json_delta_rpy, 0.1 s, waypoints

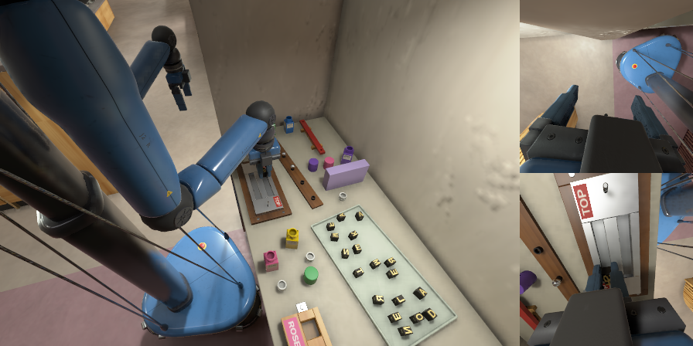R 368 -107 50, 0 0 -100, -94 34 0, 17. L 299 329 143, 1 1 -100, -56 -83 -1, 94. Base. Camera 91 -536 629, 34 57 -75, 82 -57 -6

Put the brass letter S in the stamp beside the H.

{"right": {"position": {"x": 2.4, "y": 4.1, "z": -2.5}, "grip": 0.00}, "left": {"position": {"x": 0.4, "y": -0.2, "z": 0.2}, "rotation": {"roll": 0.3, "pitch": 0.0, "yaw": 0.0}}, "base": {"forward": 0.8, "left": 0.0, "turn_left": 0.0}}
